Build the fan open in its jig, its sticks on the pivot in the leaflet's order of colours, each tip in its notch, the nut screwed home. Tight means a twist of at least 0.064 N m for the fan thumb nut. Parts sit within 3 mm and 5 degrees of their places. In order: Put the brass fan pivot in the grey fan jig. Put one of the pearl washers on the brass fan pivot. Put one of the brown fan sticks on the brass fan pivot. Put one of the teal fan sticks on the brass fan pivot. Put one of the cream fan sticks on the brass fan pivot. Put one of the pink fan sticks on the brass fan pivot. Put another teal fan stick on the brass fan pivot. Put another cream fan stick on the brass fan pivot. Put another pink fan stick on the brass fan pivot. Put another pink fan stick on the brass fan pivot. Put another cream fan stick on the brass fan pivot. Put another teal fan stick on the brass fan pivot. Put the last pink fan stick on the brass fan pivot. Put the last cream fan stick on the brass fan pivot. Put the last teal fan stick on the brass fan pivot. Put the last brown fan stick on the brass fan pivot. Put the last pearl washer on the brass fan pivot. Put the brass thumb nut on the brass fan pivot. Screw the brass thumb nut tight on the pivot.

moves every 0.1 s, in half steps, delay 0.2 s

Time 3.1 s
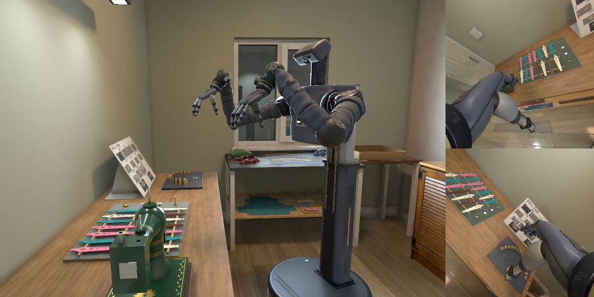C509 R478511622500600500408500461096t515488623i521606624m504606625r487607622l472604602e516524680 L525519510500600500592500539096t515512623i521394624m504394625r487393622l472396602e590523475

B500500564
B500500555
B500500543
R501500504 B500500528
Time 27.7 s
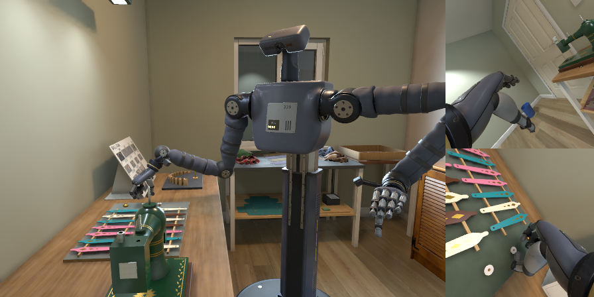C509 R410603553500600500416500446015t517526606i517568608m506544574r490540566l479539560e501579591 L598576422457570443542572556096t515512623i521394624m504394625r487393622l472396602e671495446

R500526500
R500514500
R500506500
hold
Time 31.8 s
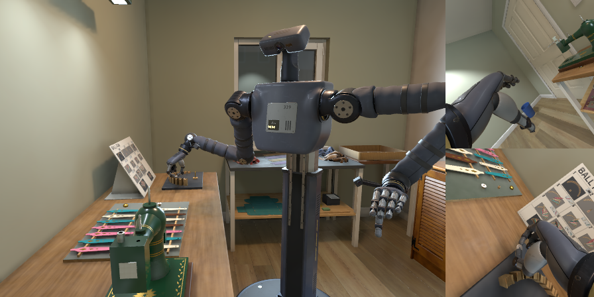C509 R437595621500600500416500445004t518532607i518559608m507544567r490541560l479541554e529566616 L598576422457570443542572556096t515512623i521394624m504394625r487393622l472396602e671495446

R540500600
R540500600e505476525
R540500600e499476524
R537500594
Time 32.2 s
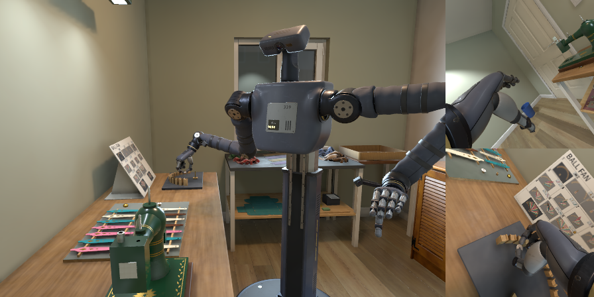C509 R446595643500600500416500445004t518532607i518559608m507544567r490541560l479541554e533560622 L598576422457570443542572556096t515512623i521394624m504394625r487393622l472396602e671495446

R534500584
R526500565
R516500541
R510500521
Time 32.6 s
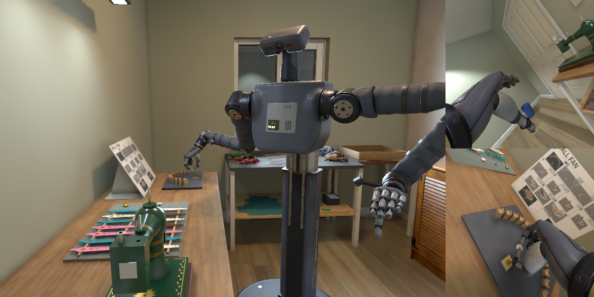C509 R454595662500600499416499445004t518532607i518559608m507544567r490541560l479541554e532554628 L598576422457570443542572556096t515512623i521394624m504394625r487393622l472396602e671495446

hold
R501500502
hold
hold
R502508499500500503500
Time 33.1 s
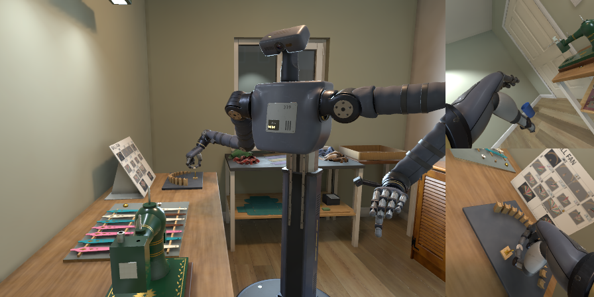C509 R456595666500600500416500445004t518532607i518559608m507544567r490541560l479541554e532552630 L598576422457570443542572556096t515512623i521394624m504394625r487393622l472396602e671495446

R506514498501500504500
R507516496501500504500
R506514498501500504500
R503512500500500503500
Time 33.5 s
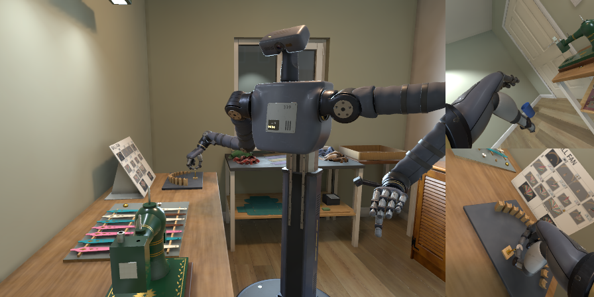C509 R456597666498600500416498445004t518532607i518559608m507544567r490541560l479541554e532553629 L598576422457570443542572556096t515512623i521394624m504394625r487393622l472396602e671495446

R500510500
R499508498
R500508500
R501508502
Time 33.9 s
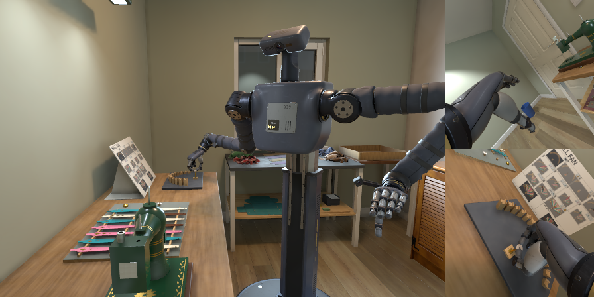C509 R457600666496600500416497445004t518532607i518559608m507544567r490541560l479541554e533554628 L598576422457570443542572556096t515512623i521394624m504394625r487393622l472396602e671495446

R500508500
R500508500
R500508500
R500508500
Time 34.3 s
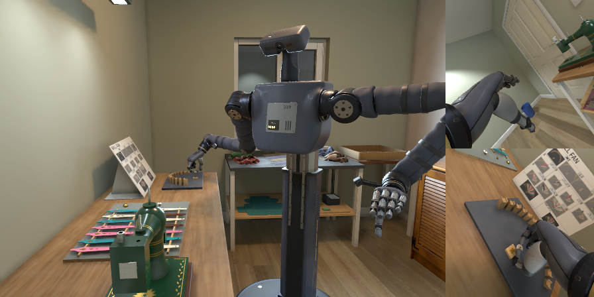C509 R457601666496600500416497445004t518532607i518559608m507544567r490541560l479541554e533555627 L598576422457570443542572556096t515512623i521394624m504394625r487393622l472396602e671495446

R500508500
hold
hold
Rt499501499
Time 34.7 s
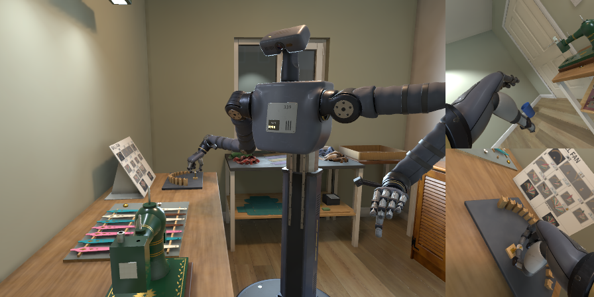C509 R457602666496600500416497445004t518532606i518559608m507544567r490541560l479541554e533555627 L599576422457570443542572556096t515512623i521394624m504394625r487393622l472396602e671495446

hold
hold
R502506499l500500501
R500516500500500503500
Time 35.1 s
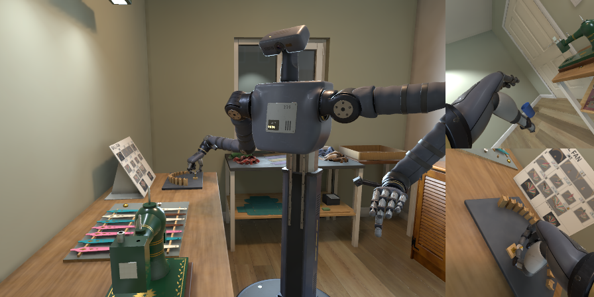C509 R457603666496600500416497445004t517532606i518559608m507544567r490541560l479541554e532555627 L598576422457570443542572556096t515512623i521394624m504394625r487393622l472396602e671495446

R500526500
R502528499500500503500
R502522499
R500514500
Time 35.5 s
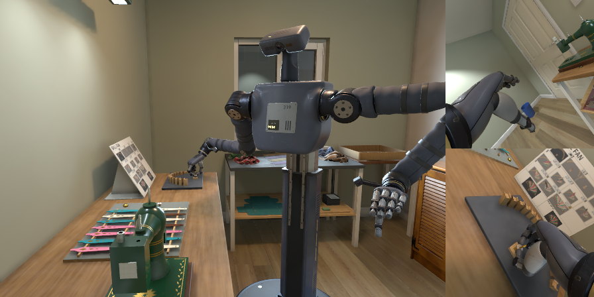C509 R457607666495600500416496445004t517532606i518559608m507544567r490541560l479541555e532557626 L598576422457570443542572556096t515512623i521394624m504394625r487393622l472396602e671495446

hold
hold
hold
Rt500501500i501498499
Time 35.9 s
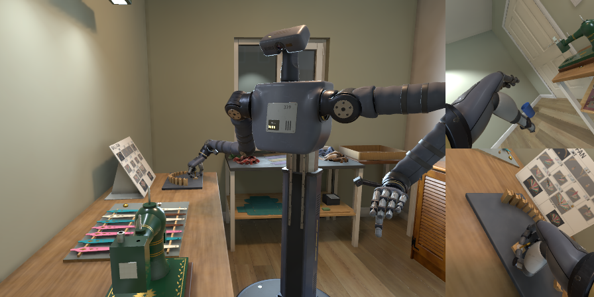C509 R457609665494600500416495445004t517532606i518559608m507544567r490541560l479541555e532558625 L599576422457570443542572556096t515512623i521394624m504394625r487393622l472396602e671495446

Rt500501500i500499500
Rt500498500i500502500
Rt500496501i499503500
Rt500495501i499505500
Rt500492501i499510500m500500502r500500501l500500501
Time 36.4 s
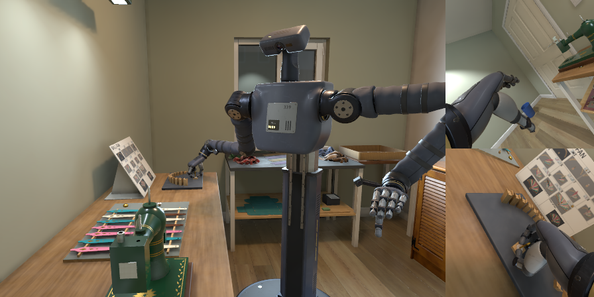C509 R457609666494600500416495445004t517532607i518559608m507544567r490541560l479541555e532558625 L599576422457570443542572556096t515512623i521394624m504394625r487393622l472396602e671495446

Rt499491501i499508499m500500504r500500502l500499502
Rt499492501i499504499m500500505l500498503
Rt500495500m500500504r500500502
Rr500500502l500500502
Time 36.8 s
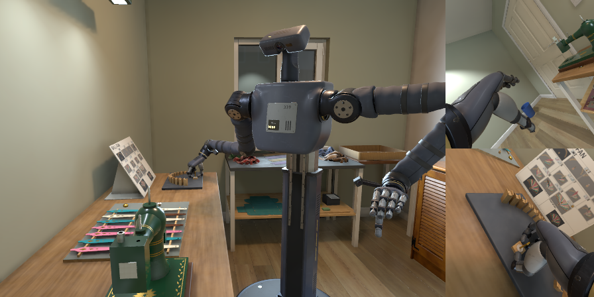C509 R457609665494600500416495445016t517525607i517569608m507544570r490541561l478540556e532558625 L599576422457570443542572556096t515512623i521394624m504394625r487393622l472396602e671495446

Rt500503499r500500502l501500502
Rt500504499m500500501r500500502
R500494500
R500484500t500502500r500499501
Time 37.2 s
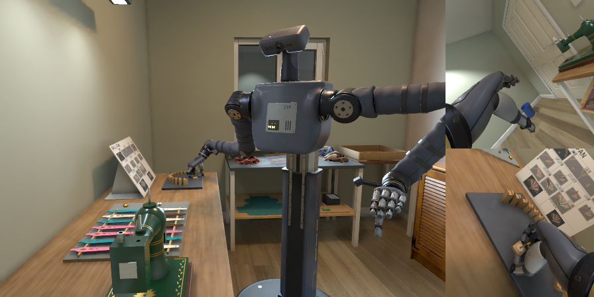C509 R457610666494600500416495445021t517520607i517569607m506544573r490541564l478539559e532558625 L598576422457570443542572556096t515512623i521394624m504394625r487393622l472396602e671495446

R500464500
R500442500r500499501
R500438482500496500500
R497452447500488500500
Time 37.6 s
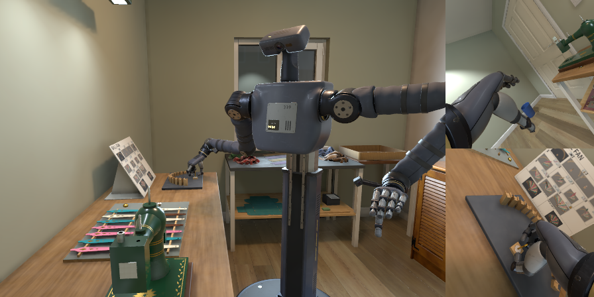C509 R457606665494600500416495445017t517524606i517569607m506544574r490541566l479539560e533557626 L598576422457570443542572556096t515512623i521394624m504394625r487393622l472396602e671495446

R494472419499482498500
R493490401499480498500
R492500394499478498500e514526470
R492502394499478498500
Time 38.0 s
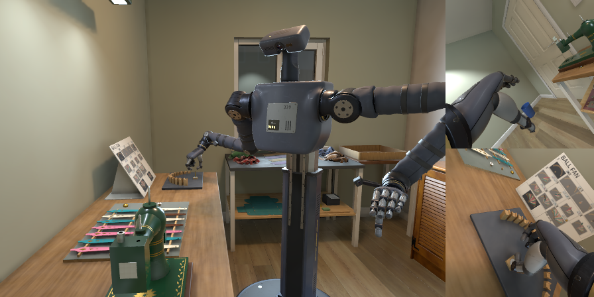C509 R456595655495600500421496439017t517525606i517569607m506544574r490540566l479539560e537556625 L599576422457570443542572556096t515512623i521394624m504394625r487393622l472396602e671495446

R492502394499478498500
R494500393499478498500
R494500393499478498500
R492500394500476500500
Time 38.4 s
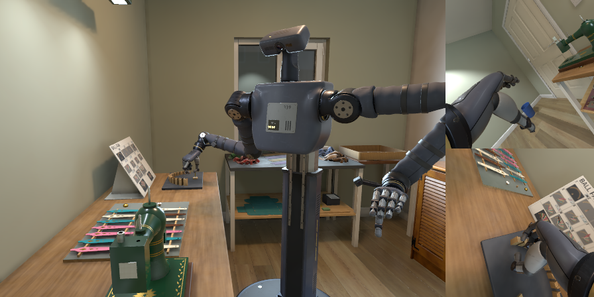C509 R455595632496600499432497427017t517525606i517569607m506544574r490540566l479539560e540561619 L598576422457570443542572556096t515512623i521394624m504394625r487393622l472396602e671495446

R492502394500476500500
R492502394500478497500e485520479
R494500393500478497500e479522478
R492500394499478498500
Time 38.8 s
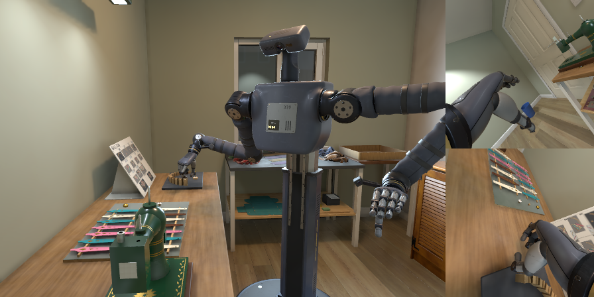C509 R453596609497600500445498416017t517525606i517569607m506544574r490540566l479539560e540564615 L598576422457570443542572556096t515512623i521394624m504394625r487393622l472396602e671495446

R492500394499478498500
R492500394500478500500
R492500394500478500500e461500512
R494500393500478500500e450484537
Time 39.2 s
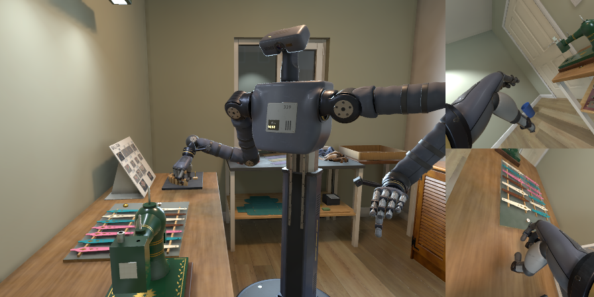C509 R452596586498600499460499408017t517525606i517569607m506544574r490540566l479539560e534569611 L598576422457570443542572556096t515512623i521394624m504394625r487393622l472396602e671495446

R495500395500478500500e440492522
R495500395499478498500e433510491
R492500391499478498500e429520471
R491500393500478500500e427520462
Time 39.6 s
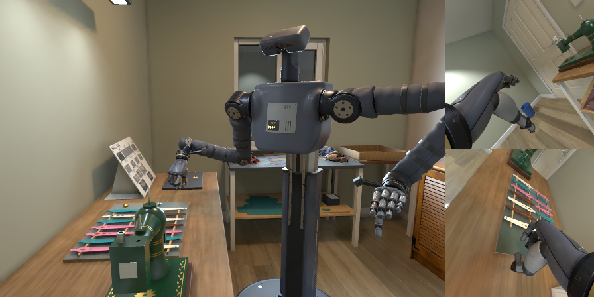C509 R451596565499600501474500403017t517525606i517569607m506544574r490540566l479539560e524568615 L598576422457570443542572556096t515512623i521394624m504394625r487393622l472396602e671495446

R492500394500478500500e424520457
R495500395502478499500e423518449
R495510407500480500500e438514448
R495526429500484500500
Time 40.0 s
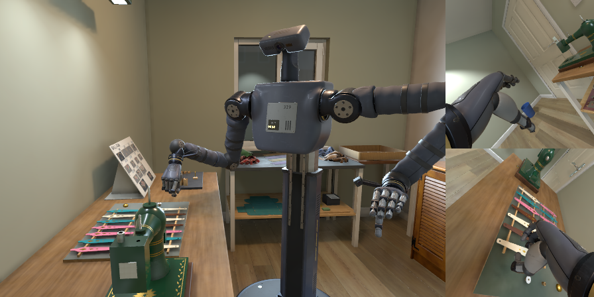C509 R449596539500600501493501400017t517525606i517569607m506544574r490540566l479539560e507572607 L598576422457570443542572556096t515512623i521394624m504394625r487393622l472396602e671495446

R498534454500490500500
R499530480
R500522497
hold
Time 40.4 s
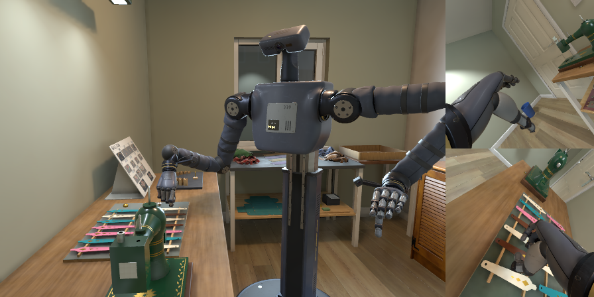C509 R448601523500600502505502400017t517525606i517569607m506544574r490540566l479539560e497575598 L598576422457570443542572556096t515512623i521394624m504394625r487393622l472396602e671495446

hold
hold
R500508500
R500516500
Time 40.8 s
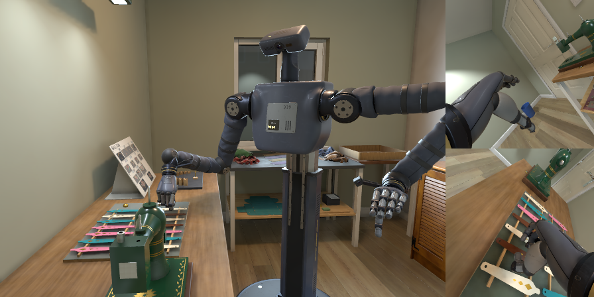C509 R448603522500600502505502400017t517525606i517569607m506544574r490540566l479539560e498575598 L598576422457570443542572556096t515512623i521394624m504394625r487393622l472396602e671495446

R502524499
R502528499
R501526502
R500520500
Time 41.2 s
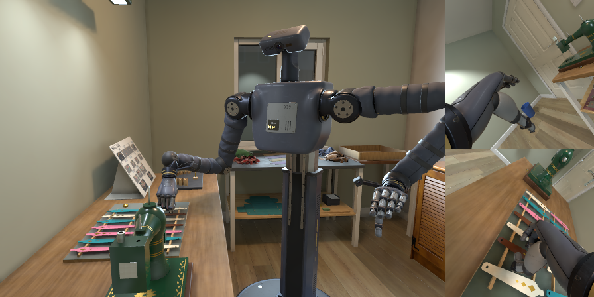C509 R448607522500600502505502400017t517525606i517569607m506544574r490540566l479539560e499575598 L598576422457570443542572556096t515512623i521394624m504394625r487393622l472396602e671495446

hold
R500502500
hold
hold
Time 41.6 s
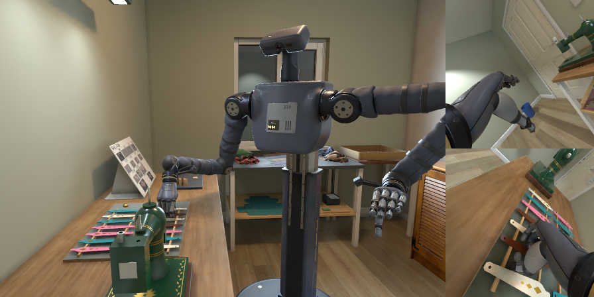C509 R448611522500600502505502400016t517525606i517569607m506544574r490540566l479539560e500576598 L598576422457570443542572556096t515512623i521394624m504394625r487393622l472396602e671495446

Rt501505500i501496500
hold
Ri501495500
Ri500496500
Rt500501500i500496500
Rt500502500i500496500
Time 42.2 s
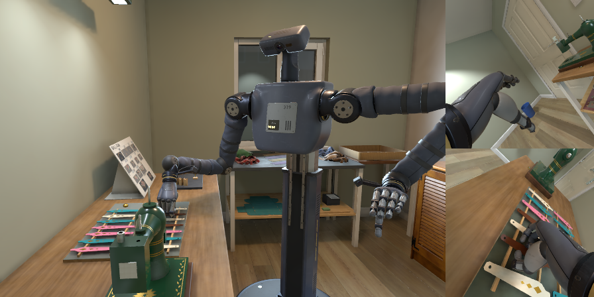C509 R448611522500600502505502400010t518529606i518565607m506544574r490540566l479539560e501576598 L598576422457570443542572556096t515512623i521394624m504394625r487393622l472396602e671495446

Rt500503500i501496500
Rt500501500i500500501
Rt500500499i500499499m500500499r500500499l500501499
Rm500500498r500500498l500501498
Rt500502499i500497499m500500497r500500497
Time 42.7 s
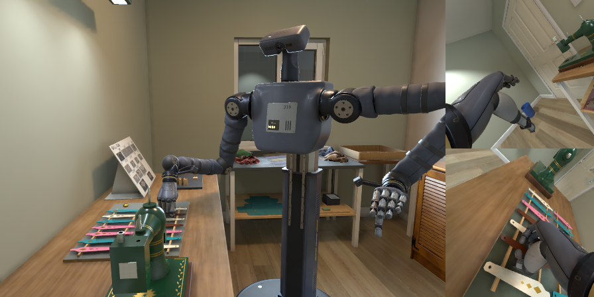C509 R448611522500600502505502400006t518531607i518561608m507544574r490540566l479539560e500576598 L599576422457570443542572556096t515512623i521394624m504394625r487393622l472396602e671495446

Ri500498500l500500498
R500494500r500501498
R500484500m500500499
R498464501e494498500
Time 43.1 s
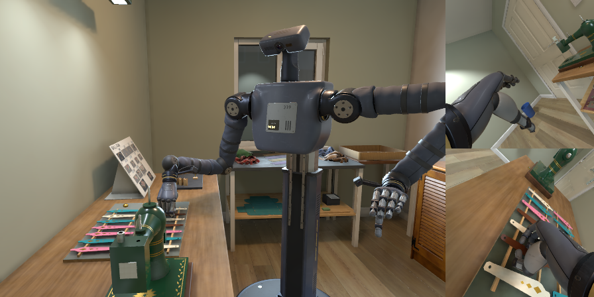C509 R448611522500600502505502400006t518531606i518561608m507544571r490540563l479540558e500576598 L598576422457570443542572556096t515512623i521394624m504394625r487393622l472396602e671495446

R500442506e487496500
R501434526499506498500
R503446560500514500500
R504468588500520500500
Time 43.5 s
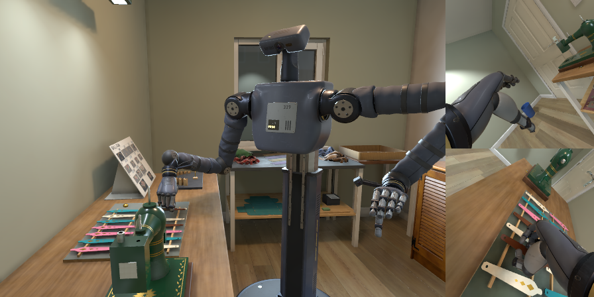C509 R448603523499600502505502400006t518532606i518561608m507544570r490541562l479539557e499575598 L598576422457570443542572556096t515512623i521394624m504394625r487393622l472396602e671495446

R504488604500524500500
R502498608500526500500e574484545
R502502611502524499500e574484535
R503502610502524499500
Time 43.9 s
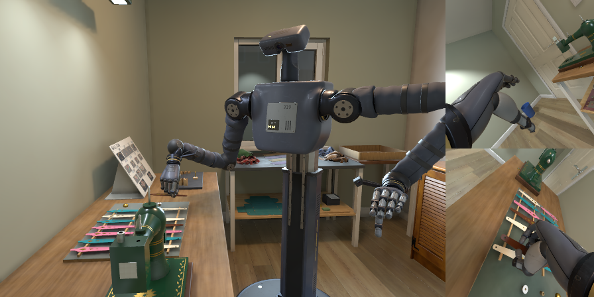C509 R449595540500600501491501400006t518532606i518561608m507544570r490541562l479539557e507572608 L598576422457570443542572556096t515512623i521394624m504394625r487393622l472396602e671495446

R503502610502526499500
R500502609500526500500
R502502611500526500500
R503502610502526499500
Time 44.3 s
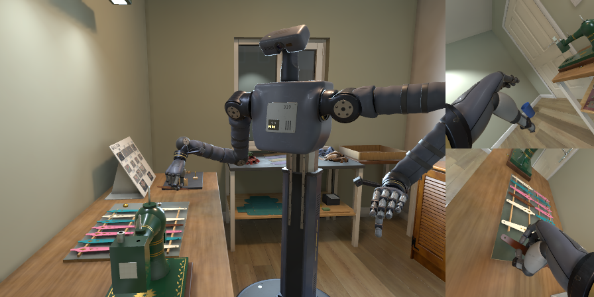C509 R449595564500600501472501404006t518532606i518561608m507544570r490541562l479539557e523567616 L598576422457570443542572556096t515512623i521394624m504394625r487393622l472396602e671495446

R502502608502526499500e540484511
R502502608503524500500
R503502610503524500500
R503502610500526500500
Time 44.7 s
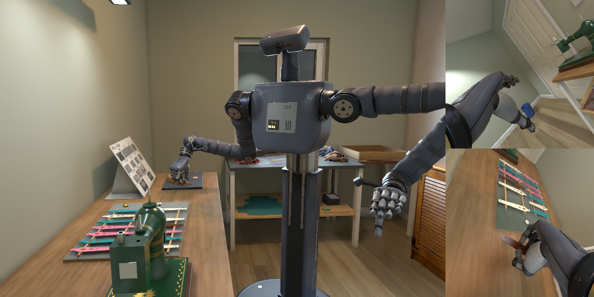C509 R450596588501600501454501411006t518532606i518561608m507544570r490541562l479539557e534563619 L598576422457570443542572556096t515512623i521394624m504394625r487393622l472396602e671495446

R503502610500526500500
R502502608500524500500
R502502608502524499500
R502502608502526499500
